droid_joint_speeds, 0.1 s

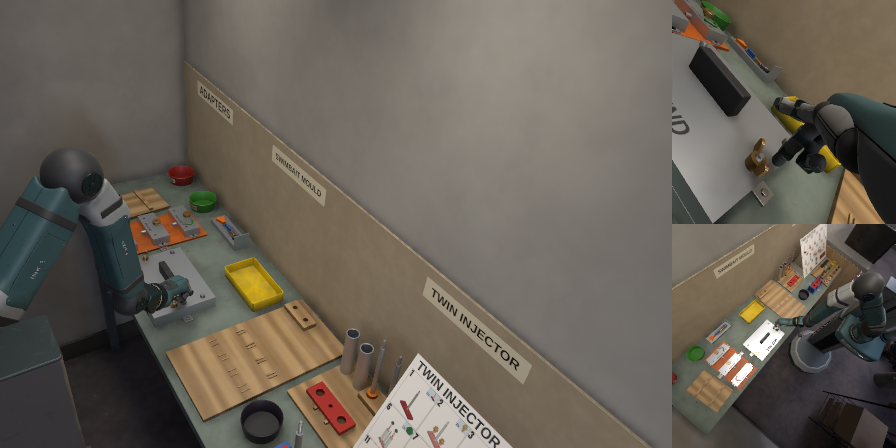R joints 63 41 132 -47 5, 302 -441 54, 18 -25 -95, 36 -88 30, 0, tips 52 87 90, 15 60 127, 6 44 75. Torso joints 628. Base. Camera -711 -75 1069, 63 -53 -57, -58 -81 12

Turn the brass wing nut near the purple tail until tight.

[0.00, 0.00, 0.00, 0.00, 0.00, 1.00, 0.020, 0.010, 0.020, -0.005, 0.013, -0.001, 0.000, 0.000, 0.000, 0.000, 0.000, 0.000, 0.00]
